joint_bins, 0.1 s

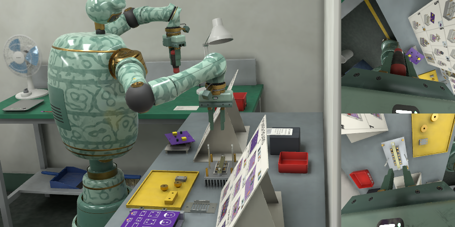R joints 113 119 -97 125 -136 125 -84, 228 -524 194, -1 1 -100, -74 68 2, 25. L joints 118 13 -89 98 149 -114 126, 399 -1 320, -1 1 -100, 5 -100 -1, 29. Torso joints 334. Base. Camera -745 -1899 754, 48 83 -29, 85 -52 -8

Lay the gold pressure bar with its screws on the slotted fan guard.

136 129 113 126 124 122 130 58 127 128 128 128 127 128 128 45 129 128 128 128
